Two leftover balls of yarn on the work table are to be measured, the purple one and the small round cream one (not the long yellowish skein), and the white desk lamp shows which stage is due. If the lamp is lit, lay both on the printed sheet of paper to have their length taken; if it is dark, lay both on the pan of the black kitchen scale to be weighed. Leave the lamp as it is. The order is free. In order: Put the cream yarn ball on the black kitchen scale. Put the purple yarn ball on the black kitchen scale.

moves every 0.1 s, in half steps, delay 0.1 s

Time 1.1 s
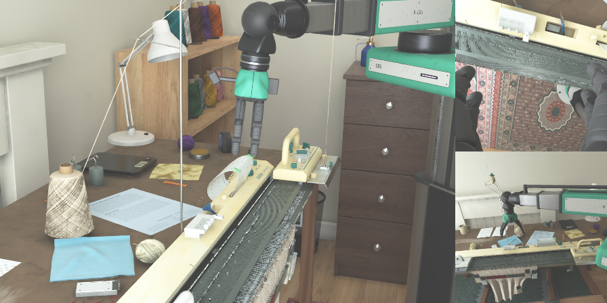C516 R508587571490600499505501600126t518426647i518574647m482574647r482426647e532526589

hold
R500504500
R500516500e500516500
R500532500e500532500
R500546500e500540500
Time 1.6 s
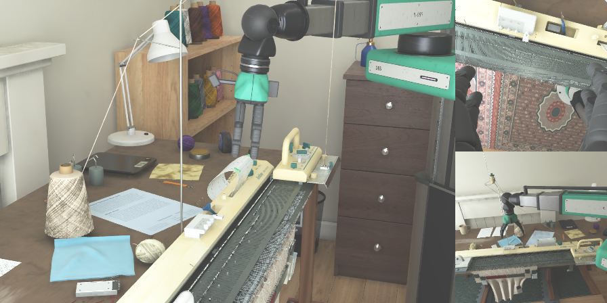C516 R508591571490600499505501600126t518426647i518574647m482574647r482426647e532529589

R500554500e498544501
R500556500e498544501
R500556500e498544501
R500558500e500544500
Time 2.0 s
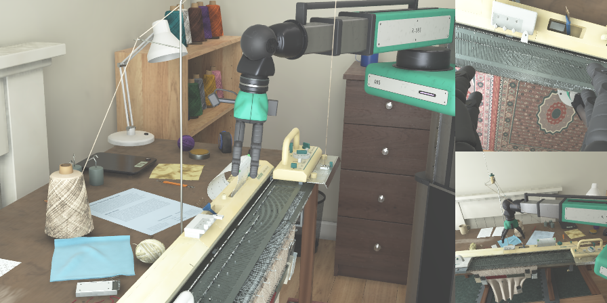C516 R508601571491600499505501600126t518426647i518574647m482574647r482426647e532540589

R500558500e500544500
R500556500e500544500
R500554500e500544500
R500544500e502544501
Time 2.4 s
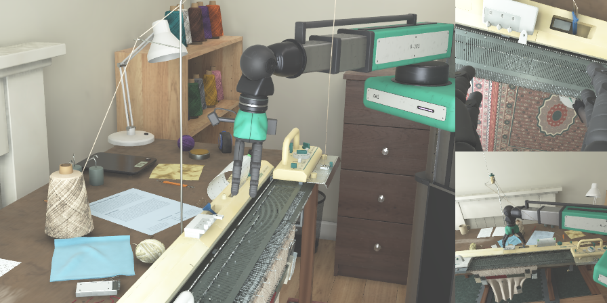C516 R508610571491600499505501600126t518426647i518574647m482574647r482426647e532547589

R500526500e502526499
hold
hold
hold
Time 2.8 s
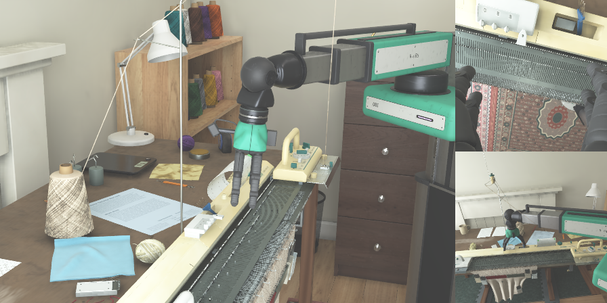C516 R508614571490600499505501600126t518426647i518574647m482574647r482426647e532553589

hold
R494500506499488502500t500505500i500495500m500495500r500505500
R484498515498472507500t500512500i500488500m500488500r500512500
R472498523497454511500t500511500i500489500m500489500r500511500
R461496531496440514500t500509499i500490499m500490499r500510499
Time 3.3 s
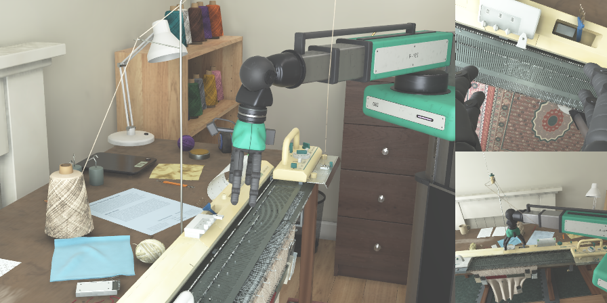C516 R506614573488599497495502600119t518432647i518567647m482567647r482433647e532553591

R448494537495430516500t500506500i500489500m500489500r500511500
R440492537492426515500t500505500i500489500m500489500r500511500
R433492533489424512500t500506500i500495500m500495500r500505500
R425492529488424508500t500507500i500496500m500496500r500504500
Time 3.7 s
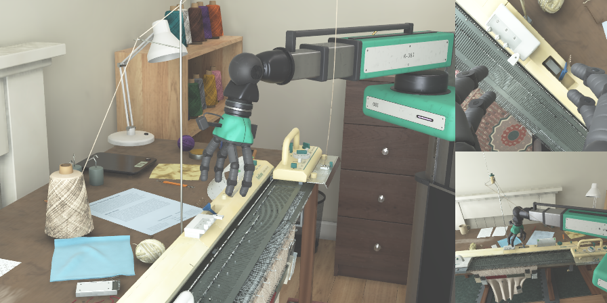C516 R496613579482597485447503584095t518443647i518553647m482553647r482447647e526553604

R420490520485424507500t500503500i500499500m500499500r500501500
R421488507482424503500t500504501i500485500m500485500r500515500
R425486494482424503500t500501500i500498500m500498500r500502500
R429486480483426505500t500506500i500492500m500492500r500508500
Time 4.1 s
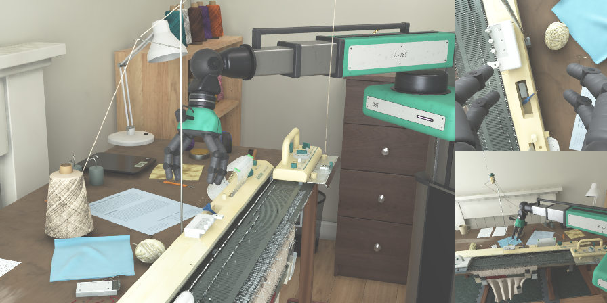C516 R479611583492594466409508541083t518449647i518547647m482547647r482453647e505553616

R434484470484426509500t500502500i500505500m500505500r500495500
R439484464482428510500t500501500
R449484463480436510500
R458486467481444508500
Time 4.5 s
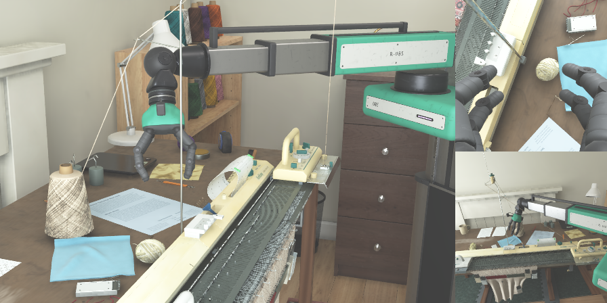C516 R465607576510588454401504486078t518452647i518546647m482546647r482454647e481553615

R472488475487460506500
R481492485491476505500
R492496494494490502500
hold
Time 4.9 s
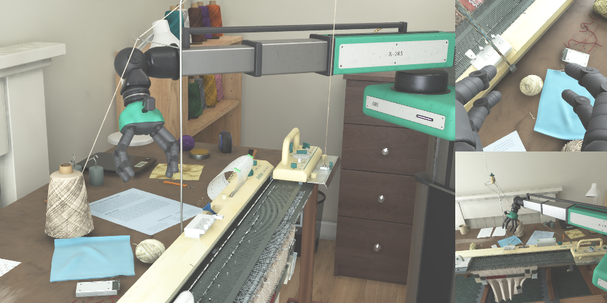C516 R458604571521584450411496455080t518452647i518548647m482548647r482452647e468553612

R500500500
hold
R500500500
R500506500
R500518500e502516499
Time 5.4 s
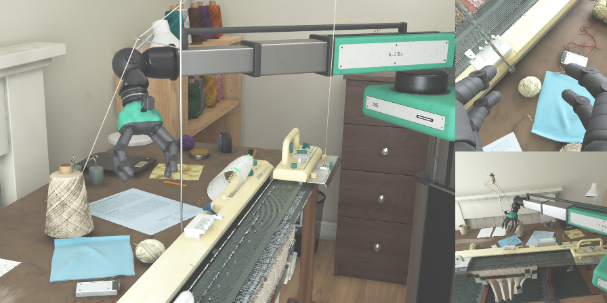C516 R458604570522583449411496455080t518452647i518548647m482548647r482452647e467553612

R500530500e502530499
R500542500e502538499
R500550500e503542497
R500556500e503544495
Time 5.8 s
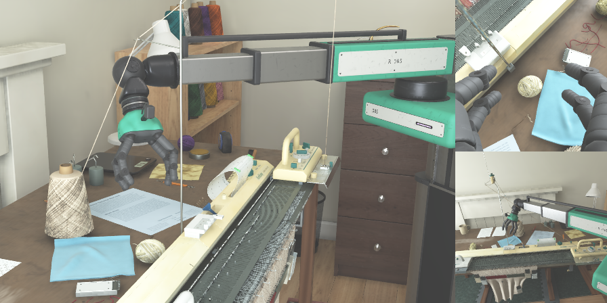C516 R458610570522584450411496455080t518452647i518548647m482548647r482452647e467559612

R500554500e503544495
R500554500e501544498
R500552500e502544499
R500552500496500499500e502542499
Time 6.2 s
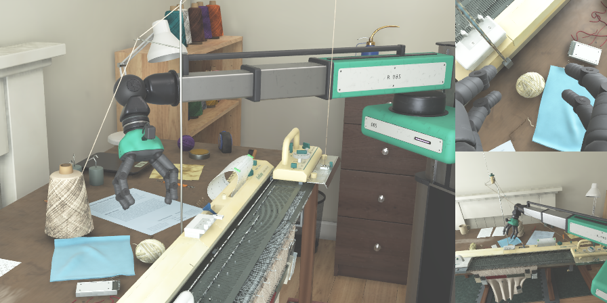C516 R458621570521585451411496455080t518452647i518548647m482548647r482452647e468569611

R500552500e500544500
R500552500e499544498
R500552500e499544498
R500550500e500544500
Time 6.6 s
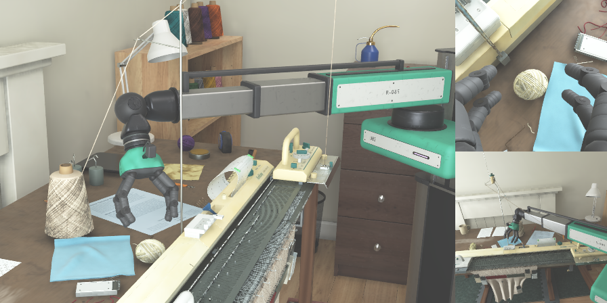C516 R458631570521585451411495455080t518452647i518548647m482548647r482452647e468579611

R500552500e499544498
R500552500e499544498
R500548500e498544501
R500538500e495542506
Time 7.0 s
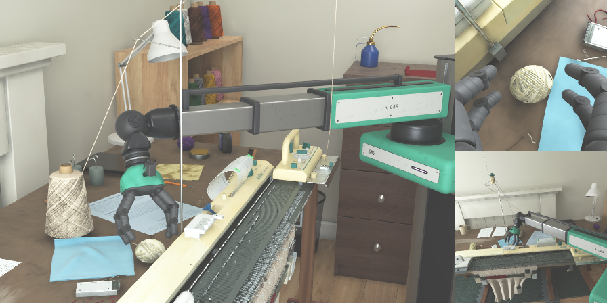C516 R458641570521584451411495455080t518452647i518548647m482548647r482452647e468589611

R500526500e497528505
hold
hold
hold
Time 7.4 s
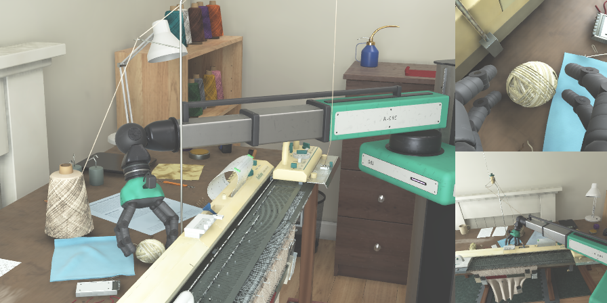C516 R458647570521583449411495455080t518452647i518548647m482548647r482452647e468595612

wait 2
Rt500504500i500497500m500497500r500503500
Rt500512500i500489500m500489500r500511500
hold
Rt500510500i500489500m500489500r500511500
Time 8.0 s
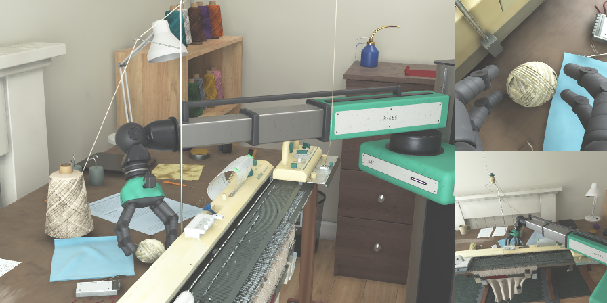C516 R458646570521583449411495455066t518460647i518542647m482542647r482458647e468595612

Rt500502499i500497499m500497499r500503499
Rt500506499i500491499m500491499r500509499
Rt500501500i500499500m500498500r500502500
Rt500504499i500495499m500495499r500505499
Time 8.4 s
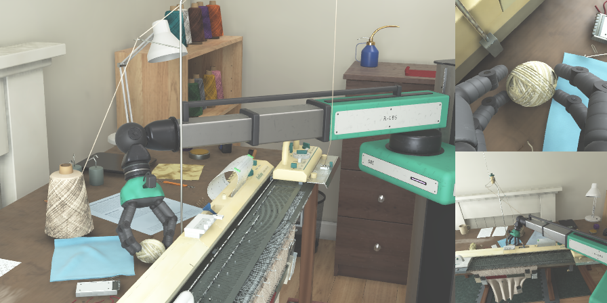C516 R458646570521583449411495455052t518466646i518534646m482535646r482465646e468595612

Rt500506499i500491498m500491498r500509498
Rt500508498i500488497m500487497r500513497
Ri500490498m500489498
Ri500492499m500491498r500511498
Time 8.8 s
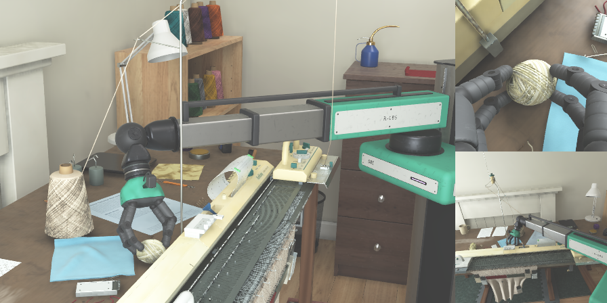C516 R458646570521583449411495455040t518472645i518528645m482530646r482468646e468595612

Rt500501500i500495500m500494499r500509499
Rt500500501i500498500m500496499r500507499
Rt500499501i500499500m500497500r500505500
Rt500498500i500501500m500499500r500504499
Rt500498500i500502500m500500501r500502500
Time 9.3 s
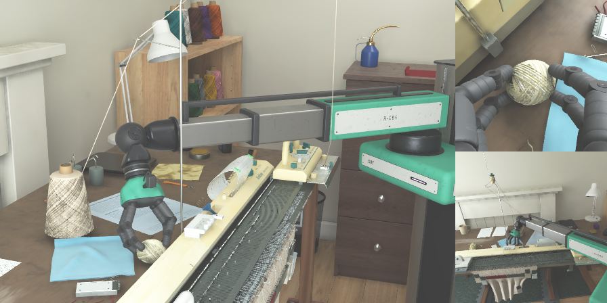C516 R458646570521583449411495455040t519472646i518528646m482530646r482468646e468595612

Rt500497500i500503500m500501500r500501500
R500492500t500499500i500499500m500498499r500503499e500490500
R500476500t500504499i500494499m500492498r500509498e500476500
R500458500t500509499i500488498m500487498r500514498e499462502
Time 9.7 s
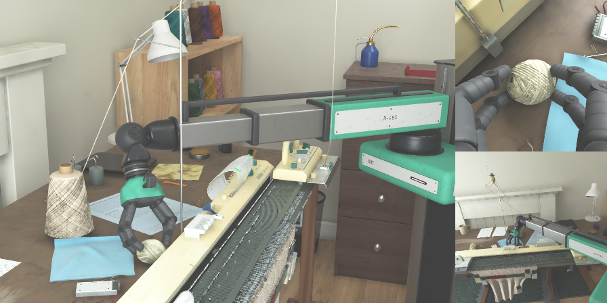C516 R458646570521583449411495455045t519469646i518530646m482531646r482468646e468595612

R500446500t500509499i500489498m500488498r500512498e497456505
R500444500t500496502i500506502m500506502r500494502e497456505
R500446500i500510502e497456503
R500520500500500500500t500493501e506492486
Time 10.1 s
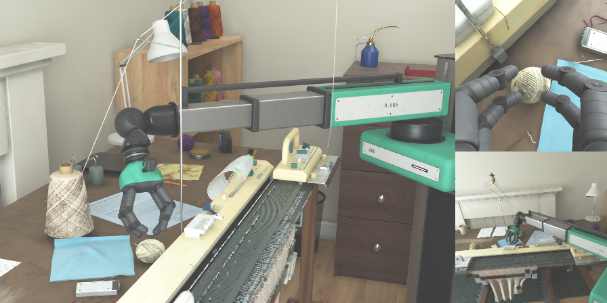C516 R458636570522583448411495455029t519476645i518521645m482521645r482479645e467585612

R500540500e503534495
Rm500501500e498536507
hold
R502498499500500500500
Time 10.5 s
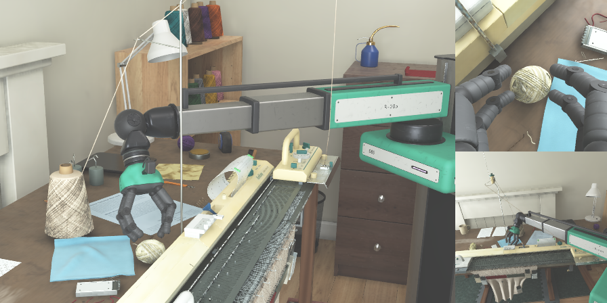C516 R458639570522583448411495455045t519469647i518530646m482530647r482470647e467588612

hold
hold
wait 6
Rt500493500i500508500m500508500r500492500
Rt500487500i500513500m500513500r500487500
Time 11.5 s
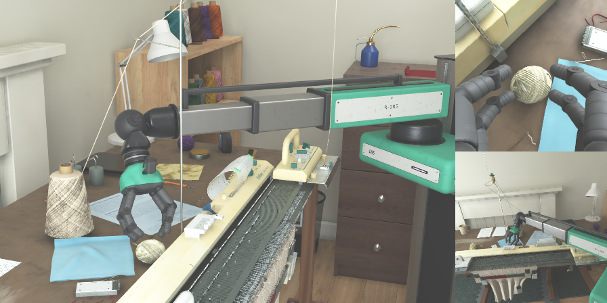C516 R458639570522583448411495455045t519469647i518530646m482530647r482469647e467588612

Rm500512500
Ri500507500
hold
hold
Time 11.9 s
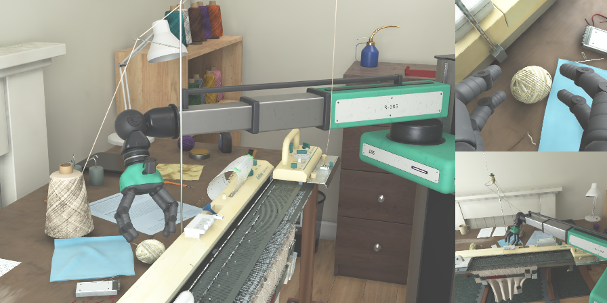C516 R458639570522583448411495455070t519457647i518543646m482543647r482458647e467588612

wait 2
R500504500
R500516500e500516500
R500530500e500530500
R500540500e500538500
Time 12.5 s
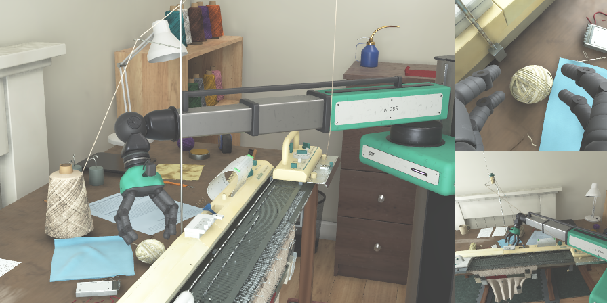C516 R458641570522583448411495455071t519457647i518543646m482543647r482457647e467589612

R500538500e500538500
R500526500e500526500
hold
hold
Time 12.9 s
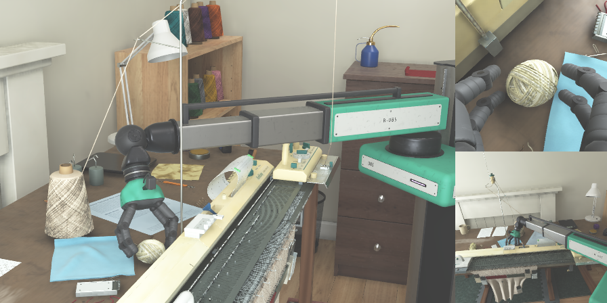C516 R458648570522583448411495455071t519457647i518543646m482543647r482457647e467597612

hold
hold
hold
hold
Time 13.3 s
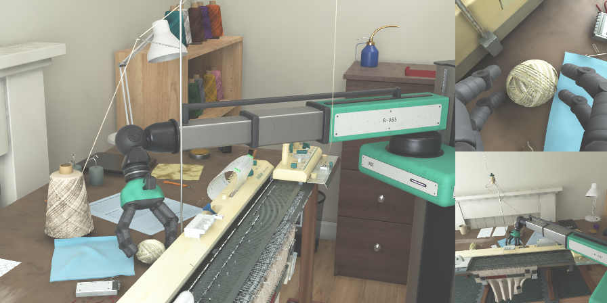C516 R458647570522583448411495455071t519457647i518543646m482543647r482457647e467597612

hold
hold
hold
hold
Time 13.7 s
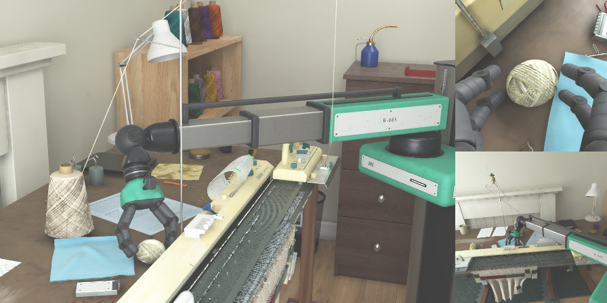C516 R458647570522583448411495455071t519457647i518543646m482543647r482457647e467597612

hold
hold
hold
hold
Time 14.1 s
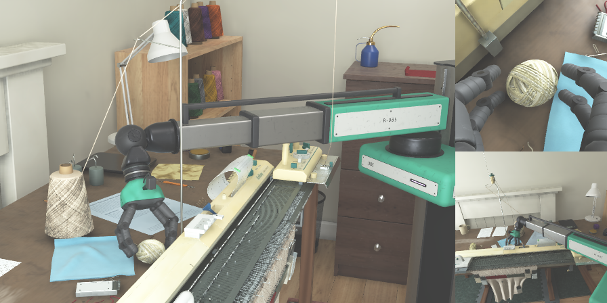C516 R458647570522583448411495455071t519457647i518543646m482543647r482457647e467597612

hold
hold
hold
hold
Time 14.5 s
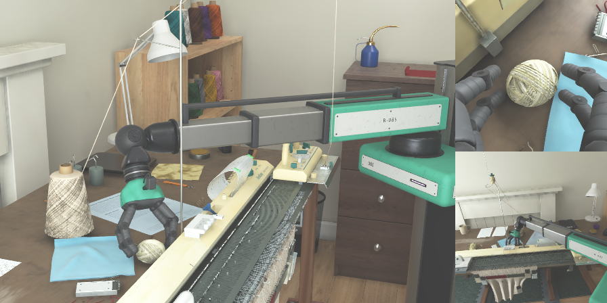C516 R458647570522583448411495455071t519457647i518543646m482543647r482457647e467597612

hold
hold
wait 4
Rt500505500i500495500m500495500r500505500
Rt500512500i500488500m500488500r500512500
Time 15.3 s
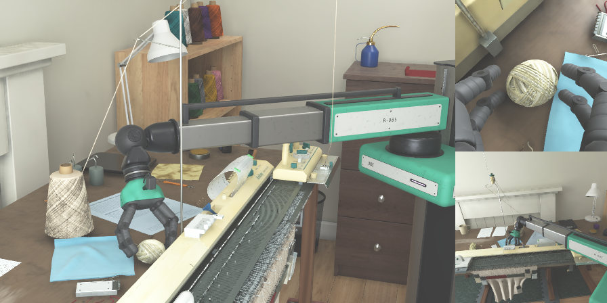C516 R458647570522583448411495455070t519457647i518543646m482543647r482457647e467597612

Rt500512500i500488500m500488500r500512500
Rt500512500i500488500m500488500r500512500
Rt500501499i500497499m500497499r500503499
Rt500502499i500493498m500495498r500508498
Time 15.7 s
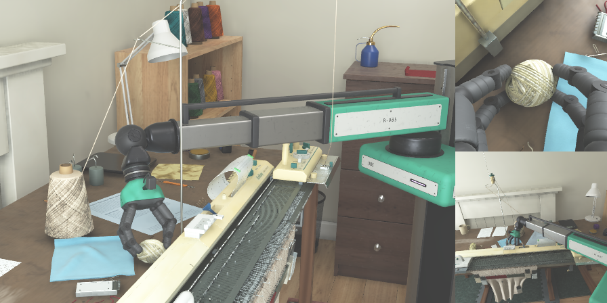C516 R458647570522583448411495455047t519471647i518533647m482531647r482467647e467597612

Rt500505498i500487497m500490497r500513496
Rm500490498
hold
Rr500512498
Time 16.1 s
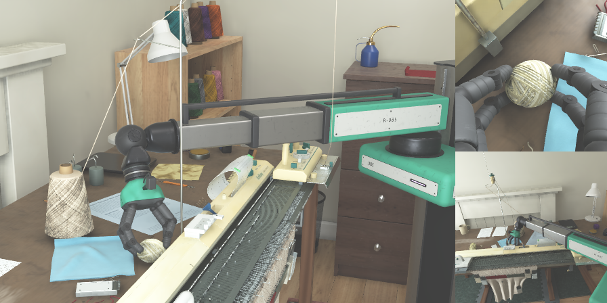C516 R458648570522583448411495455044t519471646i518531646m482529646r482468646e467597612

hold
hold
R500498500i500491498
R500488500e500488500
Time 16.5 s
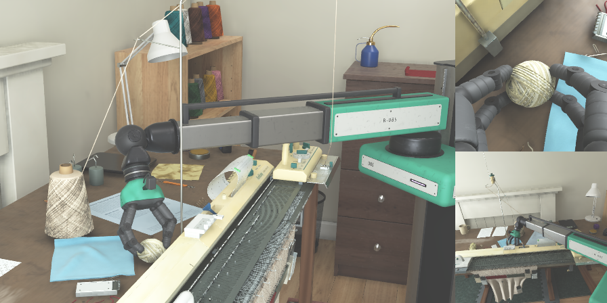C516 R458647570522583448411495455042t519471645i518530646m482529646r482469646e467597612

R500474500e500474500
R500458500e499462502
R500446500e497456505
R500442500e497456505
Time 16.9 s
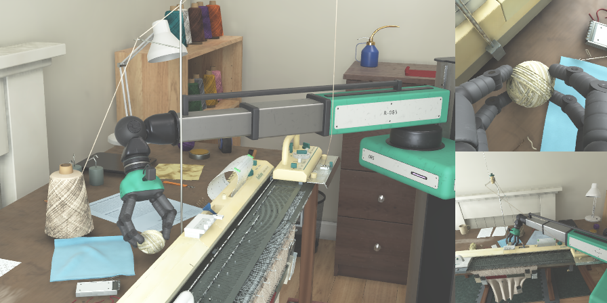C516 R458641570522582448411495455041t519472645i518529646m482529646r482470646e467591612

R500446500i500493499e499456502
R500448500i500494499e498456501
R500452500m500492498e500456500
R500462500e502456493
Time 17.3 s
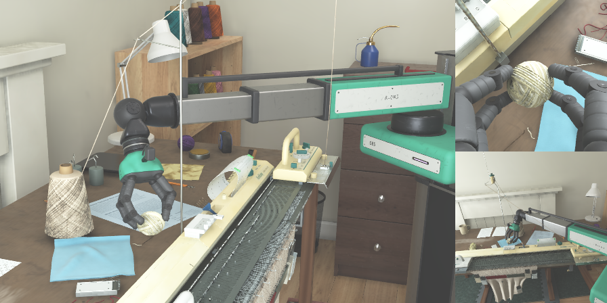C516 R458630570522582447411495455040t519472645i518528646m482528646r482470646e467581613

R500478500e503474495
Rm500492498
hold
R500502500
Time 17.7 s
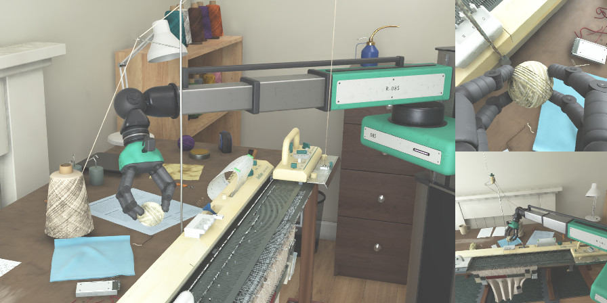C516 R458626570522583449411495455039t519473645i518527646m482528645r482470646e467575612

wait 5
R501502502
R500506515505504503500t500502500i500497499r500508498
R501510531508508506500t500501500m500494499r500507498
R503516551514512510500i500498500
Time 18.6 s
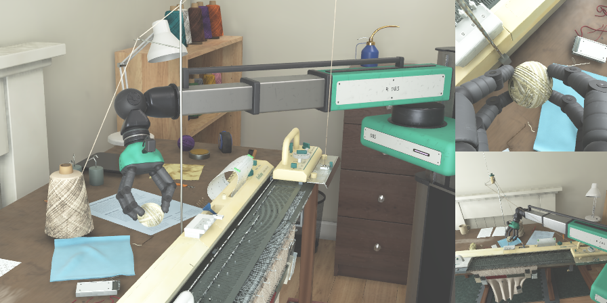C516 R458627572521584449410495456037t519473645i518527645m482528645r482471646e468576613

R505522570519518513500r500506499
R506522582522520516500
R506520588522522518500i500498499m500495499
R505518593522522518500t499500500
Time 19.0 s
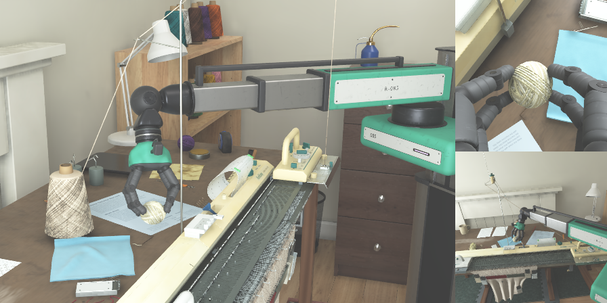C516 R458632589504592460406490468038t519473645i518527646m482528645r482471646e480576624

R504514597522522516500
R503510597522522516500r500506499
R503508599521520514500t501500500i500499500
R503506599522518512500
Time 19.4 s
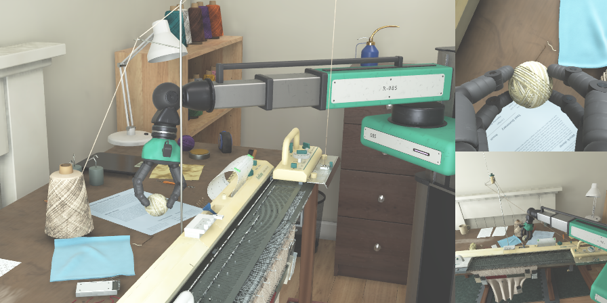C516 R458634608489596474404483480038t518473645i518527645m482528645r482470646e489576632

R501504600522516512500
R501502598524516511500i500497500m500496500
R501500598524514509500
R501498598525512505500i500497499m500496499
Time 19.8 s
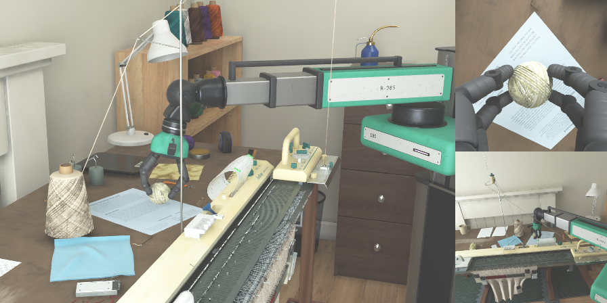C516 R458635633477597495403476490038t519473645i518527646m482528646r482470646e497576645

R499496599528512502500
R498494597530512501500
R498490597531510499500
R498486597532508496500i500498500
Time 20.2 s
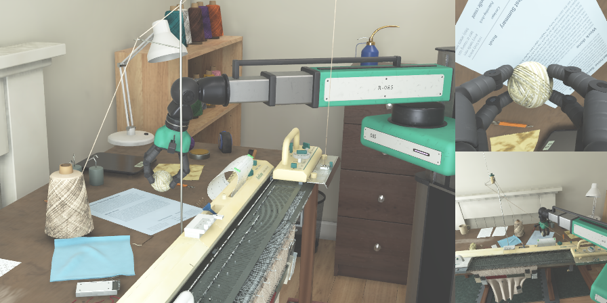C516 R458634656475595516403476493038t519472646i518526645m482528646r482470646e497576653

R497484593534506494500
R496480589536506493500
R496476583537506491500
R496472576534506490500
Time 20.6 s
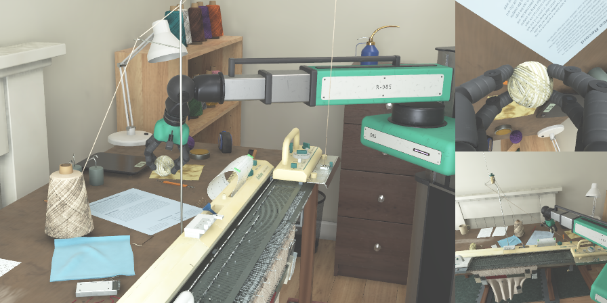C516 R457631674479590538402480493038t519472646i518527646m482528646r482470646e494576656

R495468573534504490500
R496462570534504488500
R495460566534504488500
R495462558530504489500
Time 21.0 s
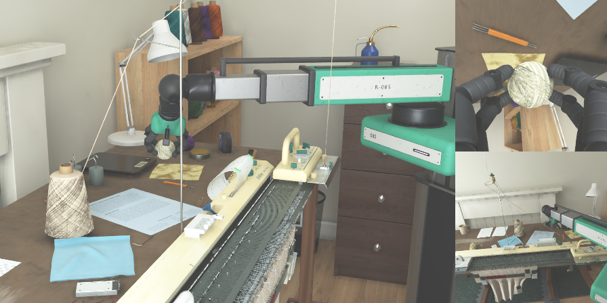C516 R456624692488579560401490492038t519472646i518527646m482528646r482470646e488576659

R498466549526504490500
R498474536519502492500
R499482523513500496500
R499490511508500498500
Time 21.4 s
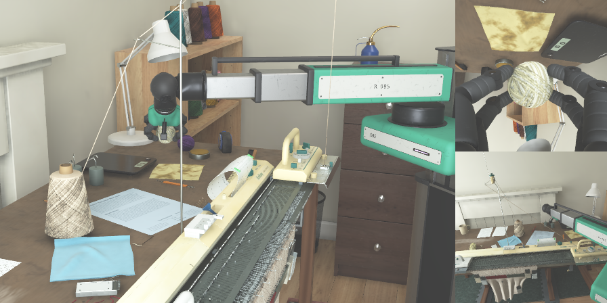C516 R455617703494567574400499493038t519472646i518527646m482528646r482470646e483575661

hold
hold
hold
R490508507495506512500
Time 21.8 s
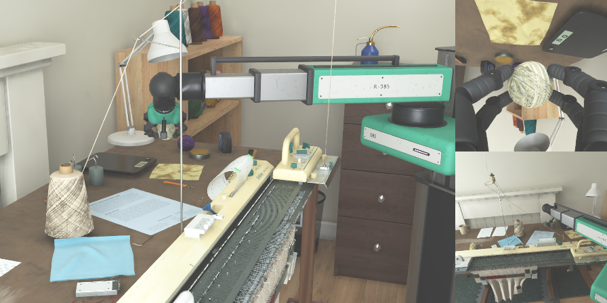C516 R455615704495565576400500493038t519472646i518527646m482528646r482470646e483575662

R478516517489512524500
R463526530479520540500
R452532540472528552500
R445534546466534559500
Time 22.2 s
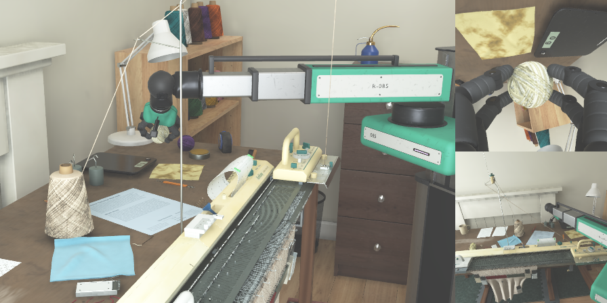C516 R447620710486573567404473511038t519472646i518527646m482528646r482470646e480576671

R441530547461538558500
R439524548459540556500
R437518548456542555500
R437514548455546551500
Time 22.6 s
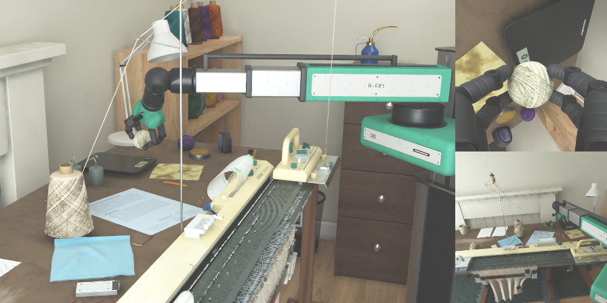C516 R435626718473581551427448545038t519472646i518527646m482528646r482470646e477576685

R435510549454546549500
R432506550453546546500
R432502550450548542500
R430496551447550539500
